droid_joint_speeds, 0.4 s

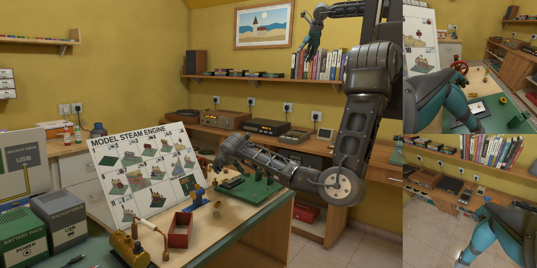R joints 2 135 11 105 -66 77 -61, 492 -417 559, 36 33 -87, 4 -94 -34, 96, tips 15 -12 123, 21 106 124, 4 106 125, -13 107 122. L joints -5 21 1 106 52 -61 11, 489 209 90, -4 -61 -79, -100 3 3, 96, tips 15 12 123, 21 -105 124, 4 -105 126, -13 -105 122. Torso joints 595. Base. Camera -122 1103 503, 64 -73 -24, -75 -66 1

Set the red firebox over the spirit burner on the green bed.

[0.00, 0.00, 0.00, 0.00, 0.00, 0.00, 0.00, 0.00, 0.000, 0.000, 0.000, 0.000, 0.000, 0.000, 0.000, 0.000, 0.000, 0.000, 0.000, 0.000, -0.02, 0.05, 0.07, 0.12, 0.01, -0.07, 0.10, 0.21, 0.000, -0.041, 0.002, 0.000, 0.035, 0.003, 0.000, 0.030, -0.001, 0.000, 0.033, 0.000, 0.000, 0.000, 0.000, 0.000]
